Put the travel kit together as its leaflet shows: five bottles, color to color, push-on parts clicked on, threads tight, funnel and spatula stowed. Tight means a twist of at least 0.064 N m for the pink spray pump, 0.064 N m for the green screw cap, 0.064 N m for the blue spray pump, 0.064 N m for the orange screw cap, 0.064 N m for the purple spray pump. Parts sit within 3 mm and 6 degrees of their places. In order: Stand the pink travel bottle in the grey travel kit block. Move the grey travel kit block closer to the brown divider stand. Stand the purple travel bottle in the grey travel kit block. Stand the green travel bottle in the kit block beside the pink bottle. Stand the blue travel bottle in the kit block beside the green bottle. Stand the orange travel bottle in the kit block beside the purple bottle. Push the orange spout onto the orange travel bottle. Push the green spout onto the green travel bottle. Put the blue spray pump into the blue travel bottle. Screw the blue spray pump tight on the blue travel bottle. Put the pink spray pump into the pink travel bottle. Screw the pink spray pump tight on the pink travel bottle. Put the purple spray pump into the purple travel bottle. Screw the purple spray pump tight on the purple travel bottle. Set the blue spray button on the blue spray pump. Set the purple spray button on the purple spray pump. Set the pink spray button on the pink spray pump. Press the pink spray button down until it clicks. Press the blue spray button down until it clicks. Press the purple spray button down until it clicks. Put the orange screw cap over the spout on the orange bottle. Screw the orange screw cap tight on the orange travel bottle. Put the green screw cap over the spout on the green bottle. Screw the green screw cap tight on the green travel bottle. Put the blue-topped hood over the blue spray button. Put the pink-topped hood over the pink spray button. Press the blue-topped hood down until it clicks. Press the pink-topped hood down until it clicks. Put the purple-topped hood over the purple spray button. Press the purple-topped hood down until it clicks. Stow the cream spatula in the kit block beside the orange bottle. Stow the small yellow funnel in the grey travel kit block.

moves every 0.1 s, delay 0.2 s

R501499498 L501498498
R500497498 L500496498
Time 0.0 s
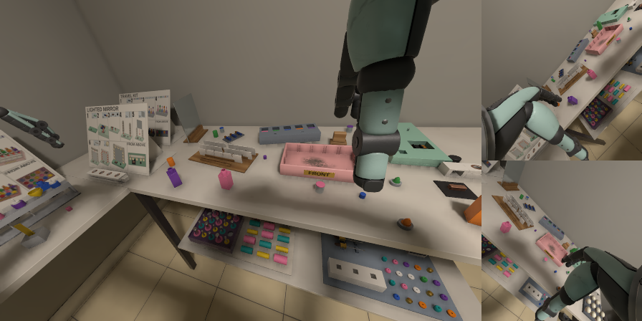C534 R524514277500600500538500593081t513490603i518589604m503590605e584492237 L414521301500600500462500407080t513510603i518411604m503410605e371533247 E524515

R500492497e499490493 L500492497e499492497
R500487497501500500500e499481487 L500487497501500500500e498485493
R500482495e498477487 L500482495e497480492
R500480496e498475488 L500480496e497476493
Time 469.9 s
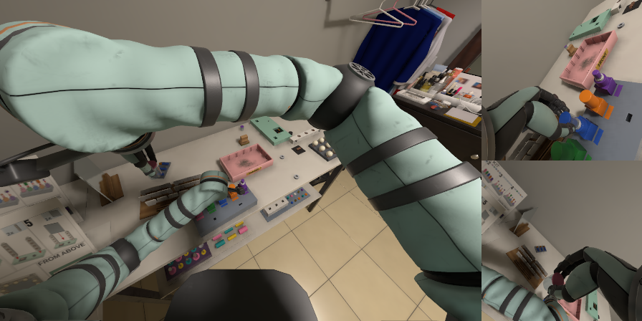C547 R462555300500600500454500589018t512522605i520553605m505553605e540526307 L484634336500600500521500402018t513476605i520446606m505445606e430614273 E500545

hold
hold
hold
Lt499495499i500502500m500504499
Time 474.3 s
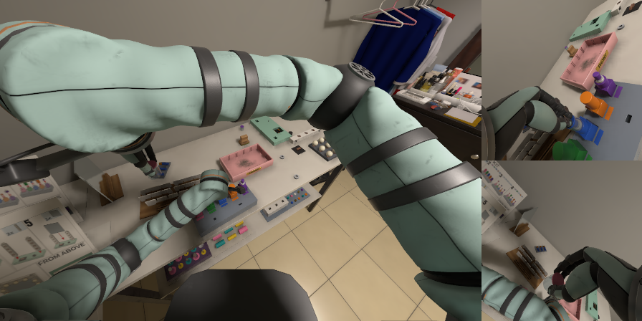C547 R462555300500600500454500589018t512522605i520553605m505553605e540526307 L485633336500600500521500402000t513466604i520459605m505458605e431614274 E500545

L499512500
L499513501
hold
hold
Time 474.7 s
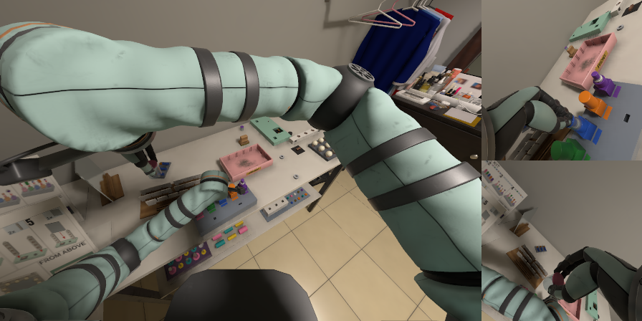C547 R462555301500600500454500589018t512522604i520553605m505553606e540527309 L485633337500600501521501402000t513464604i520459605m506460604e430614275 E500545

L499508500m499504498
L500504500t501490496
L500500500t501490497i499505498m499503498
L501497499t501491497
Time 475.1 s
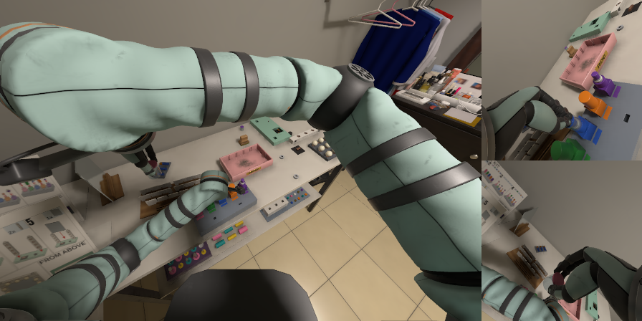C547 R462555300500600500454500589018t512522604i520553605m505553606e540527308 L485633336500600501521501402000t513464604i519459605m506460604e430614275 E500545

L501496498t501497499i500499500m500497500
Lt500510500i501488501m500486501
Lt500518501i502482501m501480501
Lt499518501i500482500m500482501
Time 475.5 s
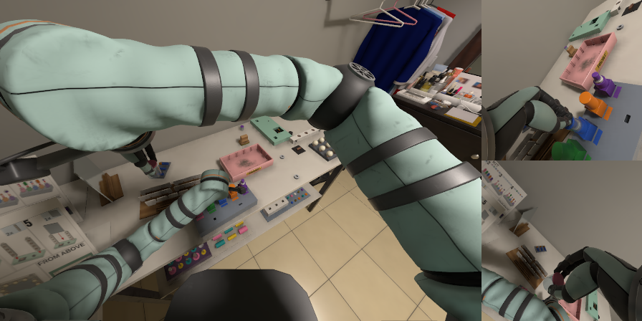C547 R462555300500600500454500589018t512522604i520553605m505553606e540526307 L485632335500600500521500402000t513464604i520459605m505459604e432614273 E500545

hold
Lt500506500
hold
hold
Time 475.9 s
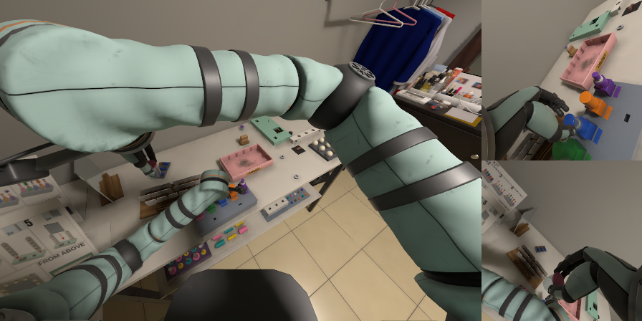C547 R462555300500600500454500589018t512522604i520553605m505553606e540526307 L485632335500600500521500402030t512482605i520439606m506439605e432614273 E500545

Ri499495499m500494498
L501499499
L500503499
L499506500
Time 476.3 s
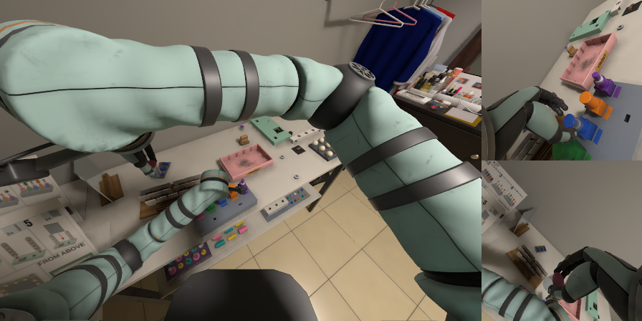C547 R462555300500600500454500589018t513522604i520553606m505553606e540526307 L485632335500600500521500402032t513483605i520438606m506438605e432614273 E500545

L499507501
L499506500e493497502
L500503499
hold
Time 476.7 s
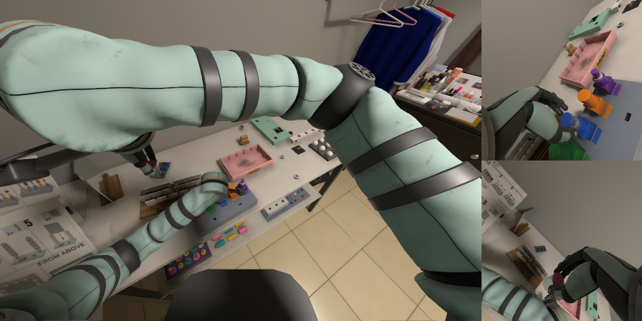C547 R462555300500600500454500589018t513522604i519553606m505553606e540526307 L484636336500600500521500402032t513483605i520438606m506438605e430614273 E500545

hold
Lt500496500i500504500m500503500
Lt500494500i500506500m500505500
Lt500494500i500506500m500505500
Lt500494500i500507500m500506500
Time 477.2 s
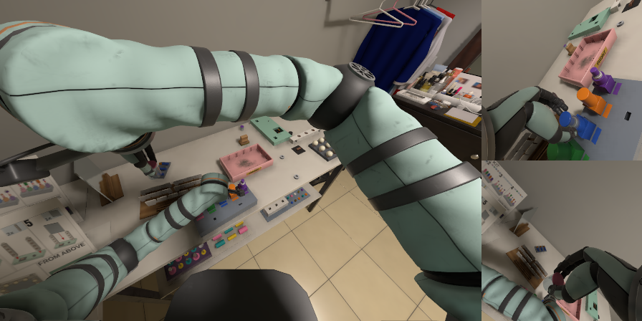C547 R462555300500600500454500589018t513522604i519553606m505553606e540526307 L484636336500600500521500402029t513482605i520440606m506440605e429613273 E500545

Lt500495500i500507500m500506500
Lt500500499i500502500m500506500
Lt500495499i499503499m500501499
Lt501490497i499504498m500502498
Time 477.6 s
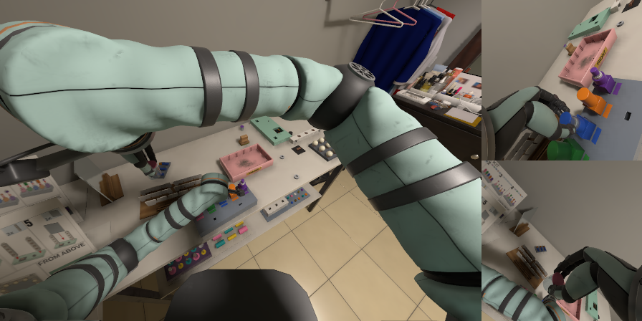C547 R462555300500600500454500589018t513522604i519553606m505553606e540526307 L484636336500600500521500402020t513478605i521446606m506445606e429613273 E500545

L501498499t501487497i499505498m500502498
L501495499t501489497m499504498
L501492499t501489497i499506498m499505498
hold
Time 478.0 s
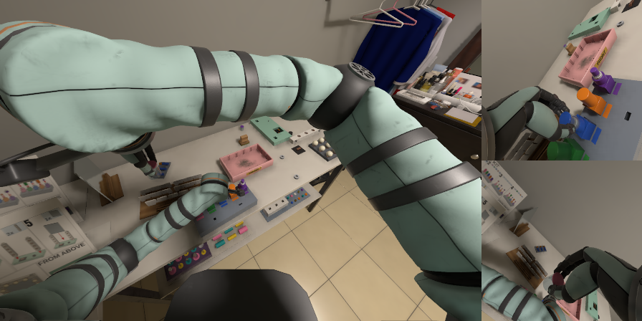C547 R462555300500600500454500589018t513522604i519553606m505553606e540526307 L484636336500600500521500402019t513477604i520446606m506445605e429613273 E500545

hold
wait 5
L501499499
L501501499501500499500
L500502499
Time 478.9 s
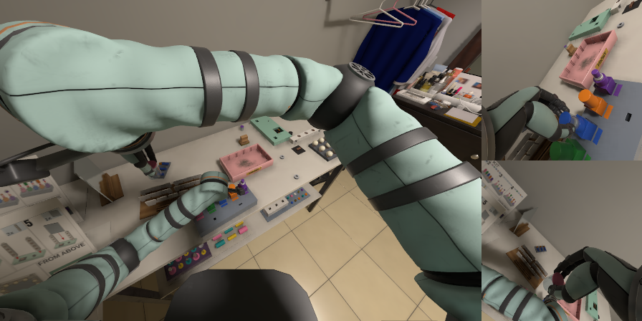C547 R462555300500600500454500589018t513522604i519553606m505553606e540526307 L484635336500600500521500402018t513477604i520446605m505445605e430613273 E500545

L500502499t500492498i499505499m500504499
L501501499t500497500i500502500m500501500
Lt500501500i500499500m500499500
Lt500501500i500499500m500499500
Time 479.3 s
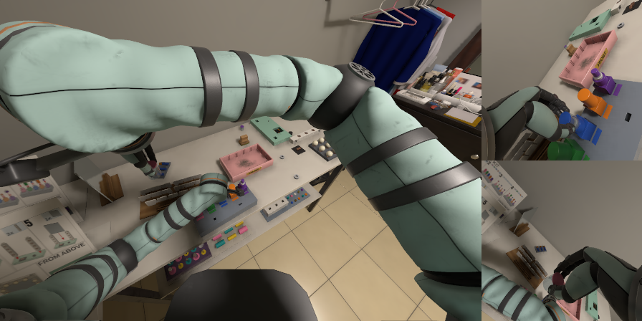C547 R462555300500600500454500589018t513522604i519553606m505553606e540526307 L484636336501600501521501402018t513477604i520446605m505445605e429613273 E500545

Lt500502500i500498500m500498500
Lt500502500i500497500m500497500
Lt500504500i500496500m500496500
Lt500503500
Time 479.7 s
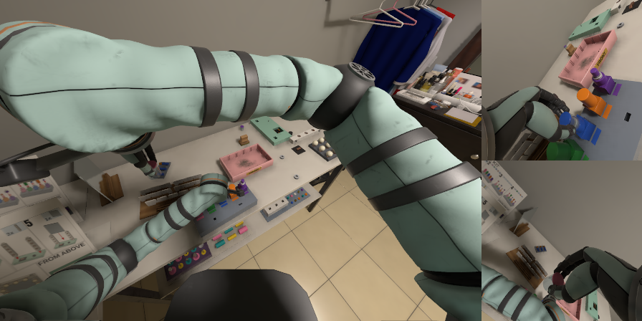C547 R462555300500600500454500589018t513522604i519553606m505553606e540526307 L484636336501600501521501402023t512479605i520444606m505443605e429613273 E500545

Li500497500
hold
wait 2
L501490499
L499481499
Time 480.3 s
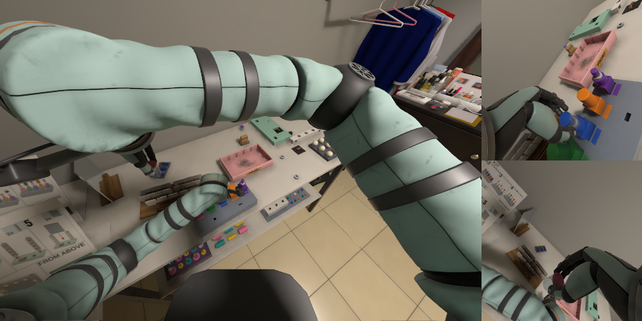C547 R462555300500600500454500589018t513522604i519553606m505553606e540526307 L484636336501600501521501402030t512482605i520439606m505440605e429613273 E500545

L493476498500501500500
L485476496500503500500
L471483493500505501500e474495495
L458491491499506501500e457491489
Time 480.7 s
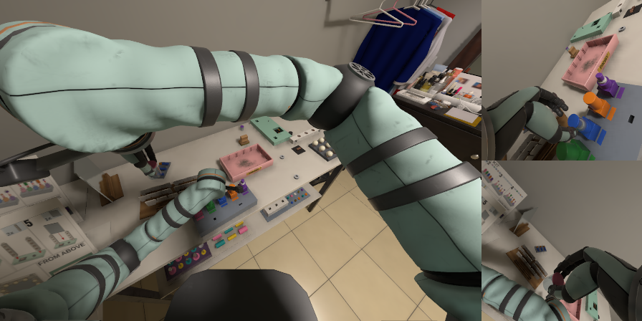C547 R462555300500600500454500589018t513522604i519553606m505553606e540526307 L483630335501600501521501402030t512482605i520439606m505440605e430614273 E500545

L453494490499507500500
R500500499t500509498m500494497 L452494490500508500500
R501508502 L453495490500508501500
R502518505 L454495490500508501500
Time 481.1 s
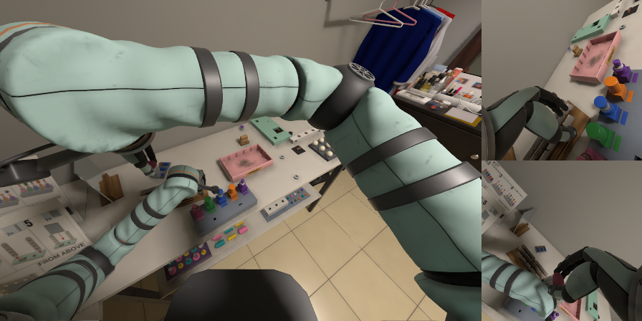C547 R462555300500600500454500589018t513522604i519553606m505553606e540527307 L466625332501600500511500401030t512482605i520439606m505440605e414611268 E500545

R502529509 L454495490499508501500
R501538512e502537506 L454494490499507500500
R501544514e503545505 L454494490500507500500
R501548515e506546503 L454495490500507501500
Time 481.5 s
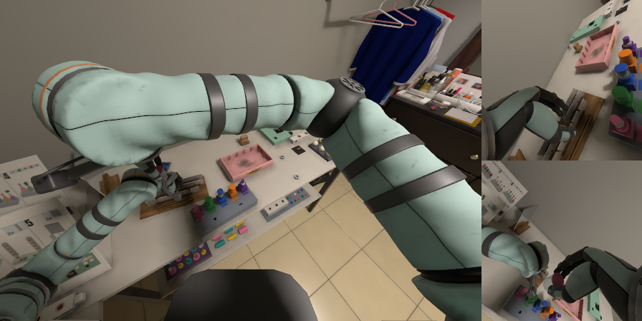C547 R462566304500600500454500589018t512522604i519553606m505553605e542538310 L442623328500600500497500400030t512482605i520439606m505440605e389599252 E500545

R501548515e506543500 L459495491500507501500
R501548515e507540498 L465495492500506501500
R501548515e507538496 L474496494500504501500
R501548515e506536494 L483497496500503500500
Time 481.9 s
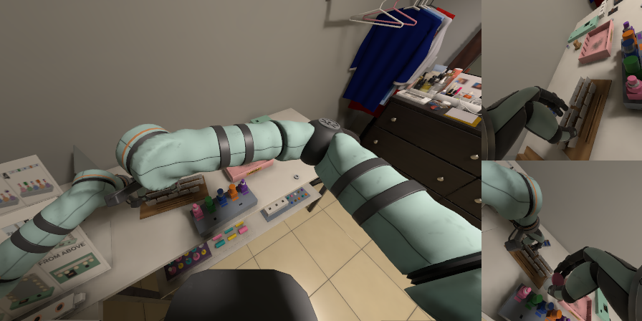C547 R462588311500600500454500589018t512522604i519553606m505553605e545557310 L423621324500600500486500401030t512482605i520439606m505440605e380588238 E500545

R501548516 L492498498
R501548515
R501544513
R501538510
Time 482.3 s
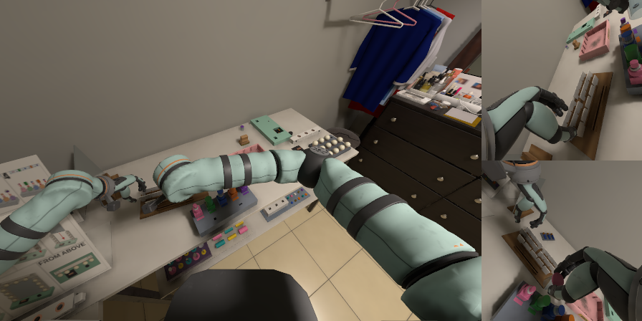C547 R461608318500600500454500589018t512522604i519553606m505553605e547569308 L416620323500600500482500402030t512482605i520439606m505440605e378586235 E500545

R501529505
R501519500
R501508499
R501501499
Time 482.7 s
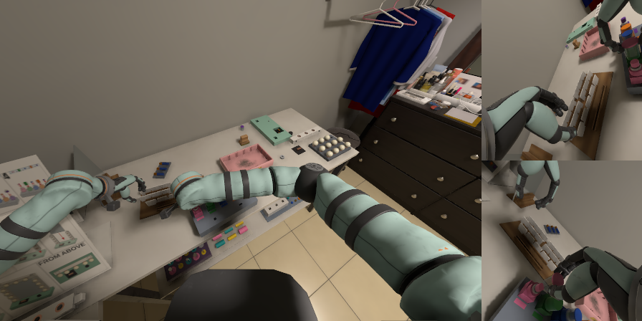C547 R461626322500600500454500589018t512522604i519553606m505553605e547578304 L416620323500600500483500402030t512482605i520439606m505440605e378586235 E500545

hold
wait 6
R502498499
hold
hold
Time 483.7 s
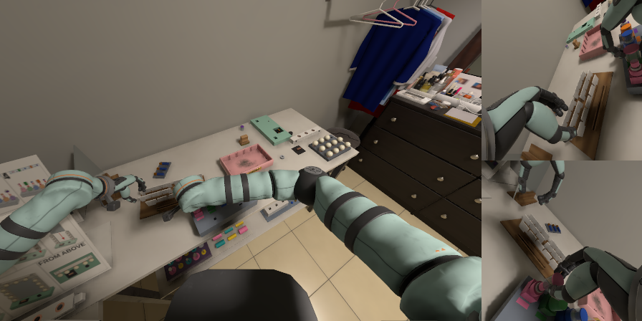C547 R461628322500600500454500589018t512522604i519553606m505553605e547579304 L416620323500600500483500402030t512482605i520439606m505440605e378586235 E500545

hold
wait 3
R500502499
R500506499
R501506499
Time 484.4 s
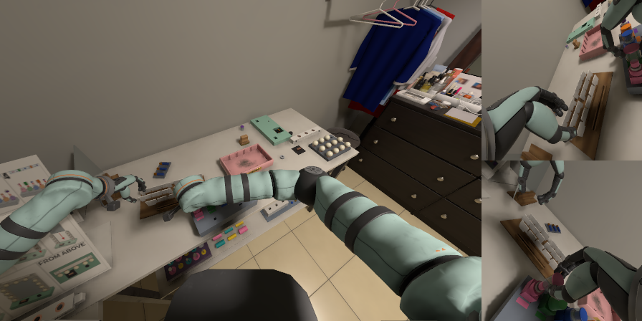C547 R462628322500600500454500589018t512522604i519553606m505553605e548579304 L416620323500600500483500402030t512482605i520439606m505440605e378586235 E500545

R501506499
R501507499500500501500
R501508499
R501506499
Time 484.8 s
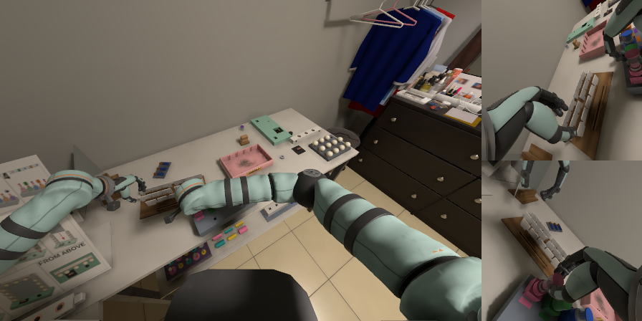C547 R461632322499600500454500589018t512522604i519553606m505553605e547581303 L416620323500600500483500402030t512482605i520439606m505440605e378586235 E500545

R501504499
R501504499
R501503499
R501501499
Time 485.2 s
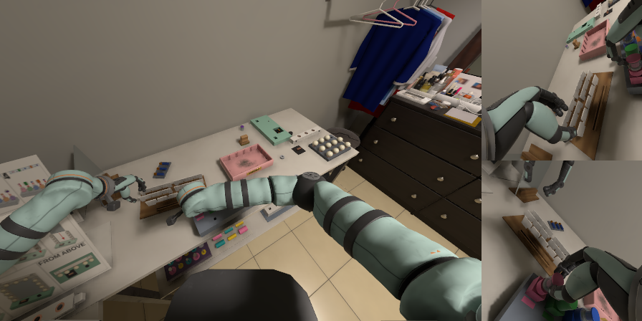C547 R461635322499600500454500589018t512522604i519553606m505553605e547582302 L416620323500600500483500402030t512482605i520439606m505440605e378586235 E500545

hold
hold
Rt501507499i500497499m500496499
Rt500502500i500499500m500499500
Rt500499500i500501500m500501500
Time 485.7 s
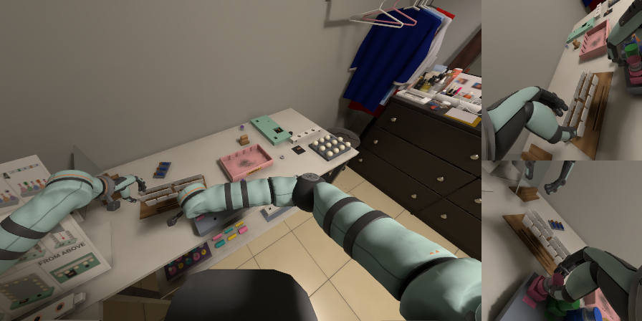C547 R461636322499600500454500589018t512522604i519553606m505553605e547583302 L416620323500600500483500402030t512482605i520439606m505440605e378586235 E500545

Ri500502500m500501500
Rt500499500i500502500m500502500
Rt500498500i500503500m500503500
Rt500495500i500506500m500507500
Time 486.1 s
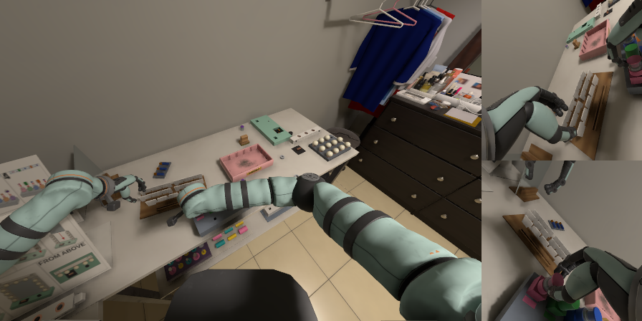C547 R461636322499600500454500589021t512520605i520554606m506554606e547583302 L416620323500600500483500402030t512482605i520439606m505440605e378586235 E500545

Rt500496500
Rt500499500m500504500
Rt500502500
R501497499
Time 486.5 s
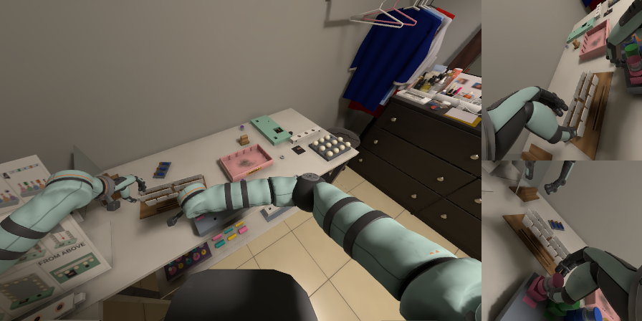C547 R461636322499600500454500589031t512516605i520560606m506560606e547583302 L416620323500600500483500402030t512482605i520439606m505440605e378586235 E500545

R501492499
R501488499e500492504
R503487498
R503488497500500499500
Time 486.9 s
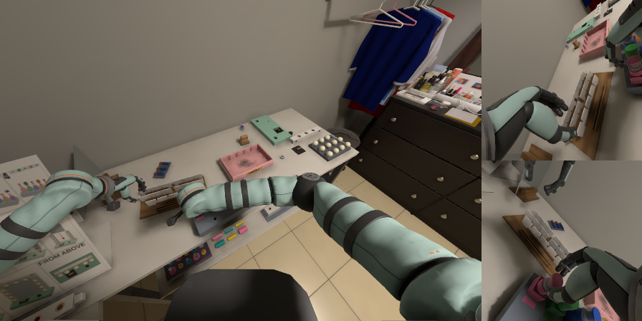C547 R461635322499600500454500589030t512518605i520561606m506561606e547583302 L416620323500600500483500402030t512482605i520439606m505440605e378586235 E500545

R502492497
hold
hold
Rt500503500i500496500m500496500
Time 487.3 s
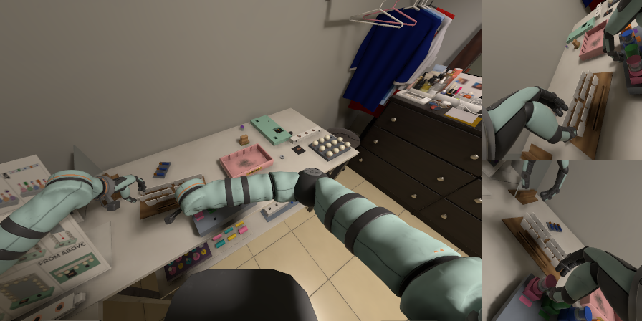C547 R462631321500600500454500589030t512518605i520561606m506561606e548580303 L416620323500600500483500402030t512482605i520439606m505440605e378586235 E500545

Rt500506500i500494500m500494500
R501498499i500494500
Rt500505500i500493500m500494500
Rt500504500i500494500m500494500
Rt500504500i500493500m500494500
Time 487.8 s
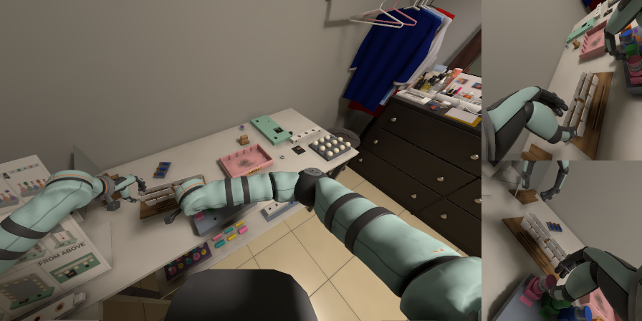C547 R462631321500600500454500589020t513523605i520556606m506556606e548580303 L416620323500600500483500402030t512482605i520439606m505440605e378586235 E500545

Rt500505500i500493500m500494500
Rt500505500i500493500m500494500
Rt500505500i500494499m500494499
Rt500505500m500494499
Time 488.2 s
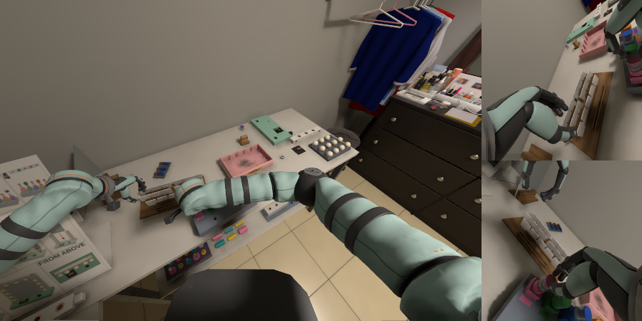C547 R462631321500600500454500589009t513527605i520548606m506549606e548580304 L416620323500600500483500402030t512482605i520439606m505440605e378586235 E500545

R501499499t500505500
R501502499t500505500i500499500
R501506499t500504498i499497499m500498499
R501506499t501509496i499495498m499495498
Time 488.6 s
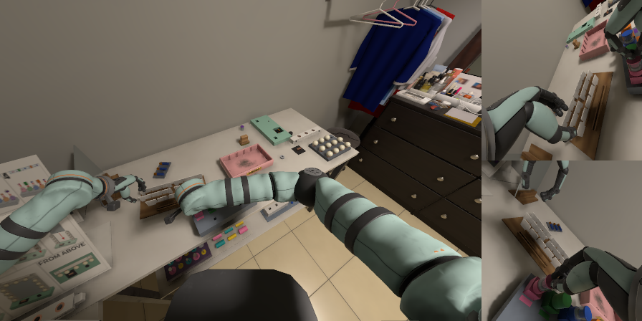C547 R462631321500600500454500589000t513533605i520542605m506542605e548580303 L416620323500600500483500402030t512482605i520439606m505440605e378586235 E500545

R501505499t501508497m499496498
R501507500t501512496i499495498m499495498
R501509500t502514495i498494498m499494497
R502511501i498495498 L500499500
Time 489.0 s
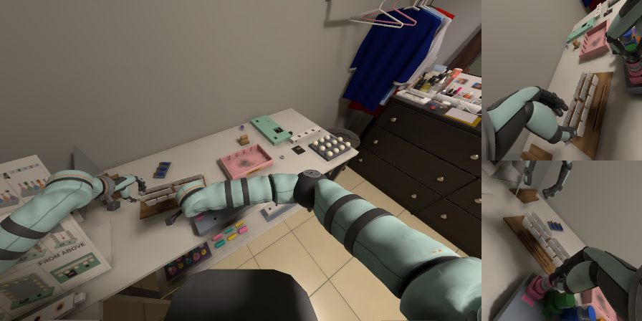C547 R462633321500600500454500589000t513535604i520541605m505541605e547581303 L416620323500600500483500402030t512482605i520439606m505440605e378586235 E500545

R502513501
hold
R501514502
hold
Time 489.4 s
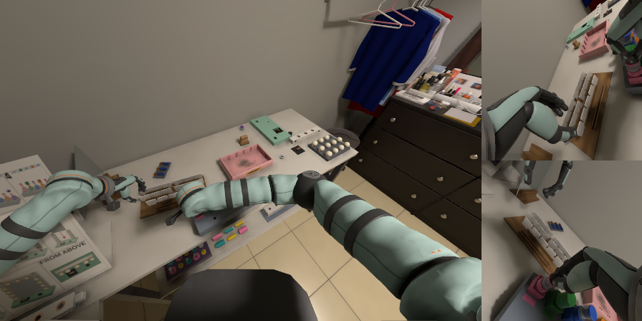C547 R461633322499600500454499589000t512536604i520541605m504540604e547582304 L415620323500600500483500402030t512482605i520439606m505440605e378586236 E500545

R502514502500500499500
R502513502
R502509501t502511496i498495498m500496498
R501504500t502510496
R501500500i499496498m501497498
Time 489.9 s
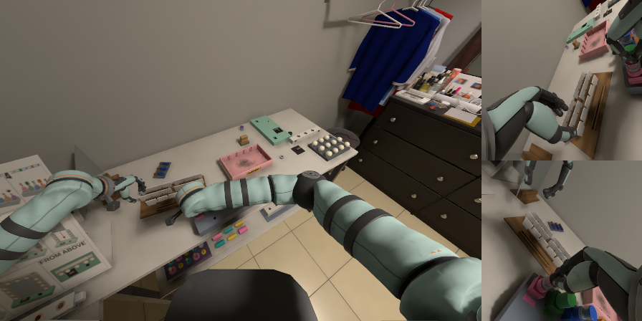C547 R461633322500600500454499589000t512536604i520541605m504540604e547582304 L415620323500600500483500402030t512482605i520439606m505440605e378586236 E500545

R501497499t502509496
R502496498t501503499i500502500m501503500
Rt500490501i501512501m501513501
Rt500482501i502518501m501520501
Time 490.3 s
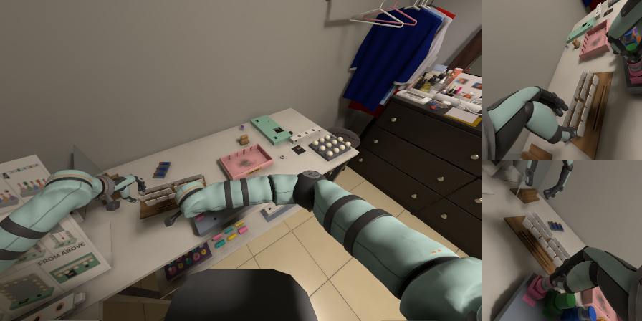C547 R462632321500600500454500589000t513536604i520542605m506541605e548581302 L416620323500600500483500402030t512482605i520439606m505440605e378585234 E500545

R501498499t500481501i500518500m500518501
Rm499511500
hold
hold
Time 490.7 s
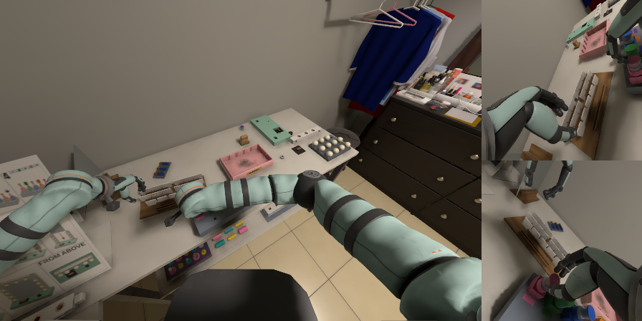C547 R462632321500600500454500589027t513520605i521559606m506560606e547581303 L416620323500600500483500402030t512482605i520439606m505440605e378586235 E500545

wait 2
R501499499
R501503500
R501506502
R500507503500500501500
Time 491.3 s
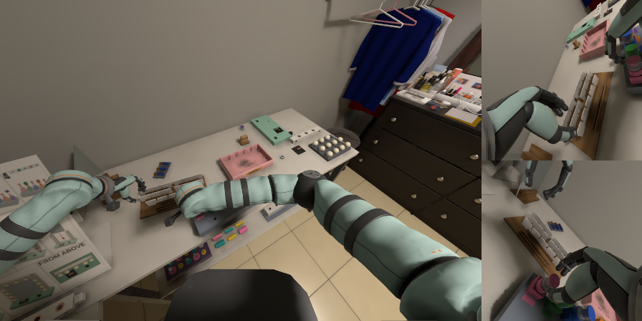C547 R462632321500600500454500589033t513516605i520562605m505562605e547581303 L416620323500600500483500402030t512482605i520439606m505440605e378586235 E500545

R500506502
hold
R501500499
Rt500504500i500497500m500497500
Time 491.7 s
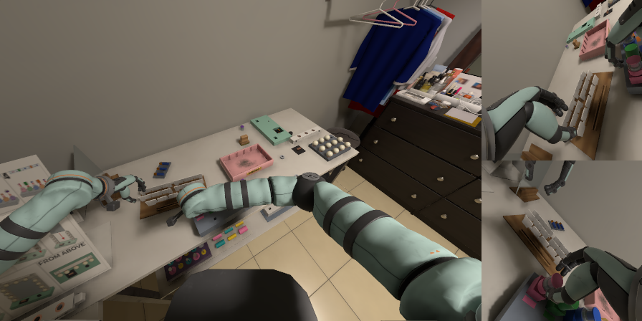C547 R461636322500600500454500589033t513516605i520562605m505562605e547583302 L416620323500600500483500402030t512482605i520439606m505440605e378586235 E500545

Rt500507500i500495500m500495500
R501498499i500495500m500495500
Rt500506500i500495500m500495500
Rt500505500i500495500m500495500
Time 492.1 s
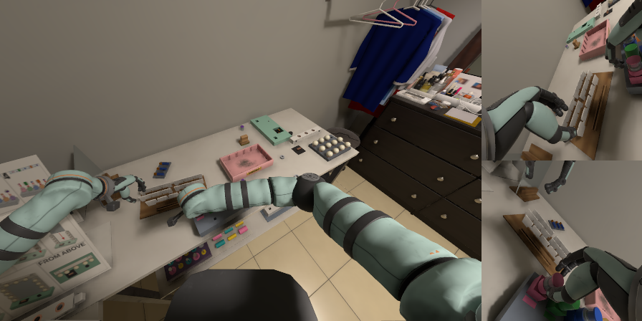C547 R461636322499600500454500589028t513519605i520560605m505560605e547583302 L416620323500600500483500402030t512482605i520439606m505440605e378586235 E500545

Rt500500499i500495500m500495500
Rt500503499i500499500m500499499
Rt500508498i499498499m500498499
Rt501513497i499498499m500497498
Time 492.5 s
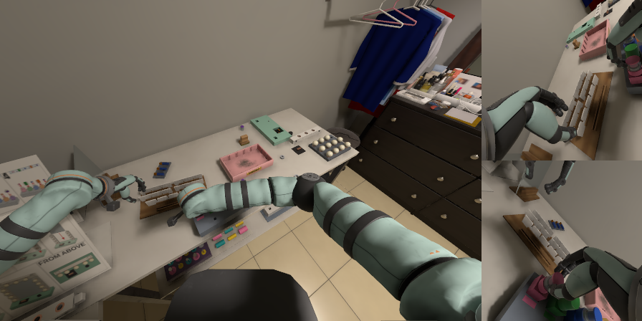C547 R461636322499600500454500589020t513522605i520554606m505555606e547583302 L416620323500600500483500402030t512482605i520439606m505440605e378586235 E500545

Ri499496498
R501498499m500495498
R501495499
R501492499
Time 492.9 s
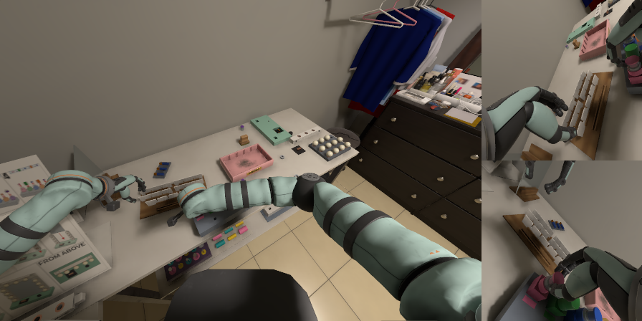C547 R461636322499600500454500589019t513524604i520556605m505556605e547583302 L416620323500600500483500402030t512482605i520439606m505440605e378586235 E500545

R501494499
hold
hold
hold
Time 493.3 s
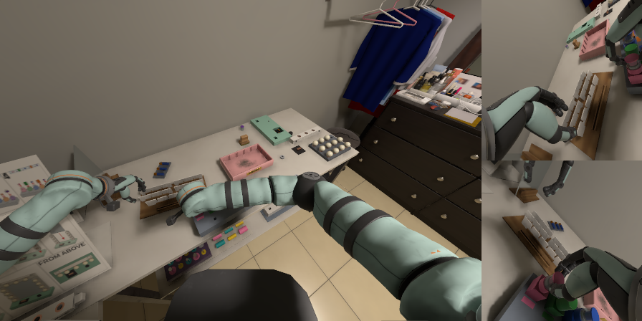C547 R461634322499600500454500589019t513524604i520555605m505556605e547582302 L416620323500600500483500402030t512482605i520439606m505440605e378586235 E500545

hold
hold
R501498499
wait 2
R501500499
R502502499
R502503499
R501502499t500507499i500496500m500496499
R501500499499500500500t500502500i500499500m500499500
